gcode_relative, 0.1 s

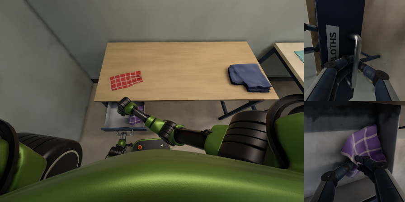R 396 153 772, 1 -30 -95, -6 -95 30, 0, tips 0 -6 146, 12 9 147, -12 11 147. L 245 208 727, 83 -5 -56, -56 3 -83, 0, tips 0 7 144, 12 -1 144, -12 1 145. Base. Camera 93 -3 1661, 42 -3 -91, -8 -100 0

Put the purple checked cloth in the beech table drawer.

T1 G91 G1 X-0.2 Y4.3 Z-5.1 A-0.2 B0.1 C0.0 S0.0
